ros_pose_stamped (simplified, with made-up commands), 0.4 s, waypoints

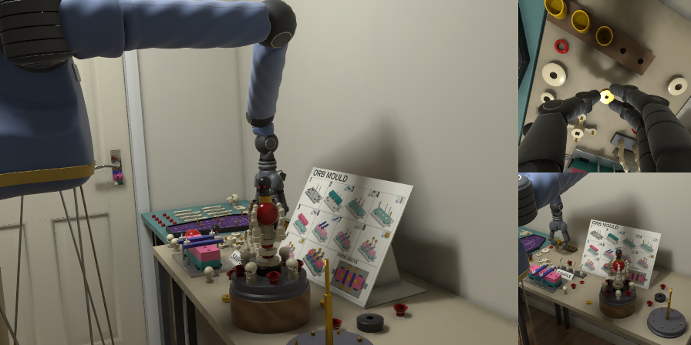R 741 197 66, -1 0 -100, 37 -93 -1, 13, tips 0 -18 176, 15 17 178, -15 18 178. Base. Camera 53 -1442 505, 37 92 -15, 92 -38 -5
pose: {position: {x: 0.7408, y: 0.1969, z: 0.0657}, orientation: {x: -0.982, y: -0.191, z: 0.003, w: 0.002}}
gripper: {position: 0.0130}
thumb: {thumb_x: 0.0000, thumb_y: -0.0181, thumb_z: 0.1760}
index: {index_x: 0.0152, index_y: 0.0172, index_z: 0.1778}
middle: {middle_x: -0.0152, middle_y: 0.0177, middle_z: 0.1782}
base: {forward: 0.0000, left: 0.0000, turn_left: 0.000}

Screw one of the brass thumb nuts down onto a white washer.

pose: {position: {x: 0.6541, y: 0.1373, z: 0.1131}, orientation: {x: -0.909, y: -0.416, z: 0.000, w: -0.001}}
gripper: {position: 0.0001}
thumb: {thumb_x: 0.0000, thumb_y: -0.0077, thumb_z: 0.1719}
index: {index_x: 0.0152, index_y: 0.0085, index_z: 0.1748}
middle: {middle_x: -0.0152, middle_y: 0.0083, middle_z: 0.1751}
